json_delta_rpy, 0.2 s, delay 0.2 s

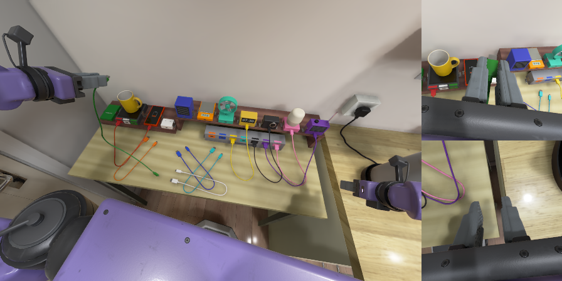R 401 -388 147, 44 4 -90, 11 -99 1, 28. L 402 432 394, 86 -12 -50, -15 -99 0, 16. Base. Head 16 57. Camera 117 19 679, 52 15 -84, 28 -96 0

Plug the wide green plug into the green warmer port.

{"left": {"position": {"x": 4.3, "y": 4.3, "z": 24.0}, "rotation": {"roll": 0.2, "pitch": -0.6, "yaw": 3.6}, "grip": 0.01}}
